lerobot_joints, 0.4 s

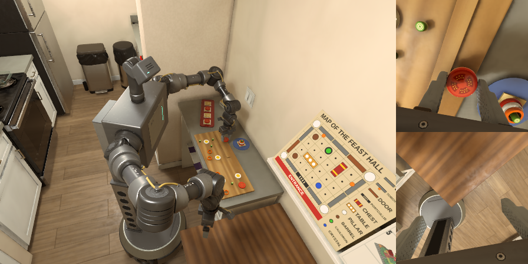R joints -56 134 48 119 -65 12 157, 458 -349 261, 0 0 -100, 0 -100 0, 110. L joints 84 49 -114 97 -61 -8 -96, 485 381 57, 1 0 -100, 80 61 1, 43. Torso joints 926. Base. Camera 461 -805 1217, -11 72 -69, 98 19 4
{"right_j1.pos": -56.2, "right_j2.pos": 134.1, "right_j3.pos": 47.6, "right_j4.pos": 119.1, "right_j5.pos": -64.6, "right_j6.pos": 12.2, "right_j7.pos": 157.2, "right_grip.pos": 100, "left_j1.pos": 83.7, "left_j2.pos": 48.7, "left_j3.pos": -114.2, "left_j4.pos": 96.6, "left_j5.pos": -61.4, "left_j6.pos": -7.7, "left_j7.pos": -95.8, "left_grip.pos": 39, "t1.pos": 926.3, "forward.pos": 0.0, "left.pos": 0.0, "turn_left.pos": 0.0}

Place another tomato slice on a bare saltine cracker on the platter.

{"right_j1.pos": -56.2, "right_j2.pos": 134.1, "right_j3.pos": 47.6, "right_j4.pos": 119.1, "right_j5.pos": -64.6, "right_j6.pos": 12.1, "right_j7.pos": 157.3, "right_grip.pos": 100, "left_j1.pos": 85.3, "left_j2.pos": 61.5, "left_j3.pos": -118.0, "left_j4.pos": 97.2, "left_j5.pos": -58.1, "left_j6.pos": -6.3, "left_j7.pos": -107.0, "left_grip.pos": 39, "t1.pos": 926.8, "forward.pos": 0.0, "left.pos": 0.0, "turn_left.pos": 0.0}
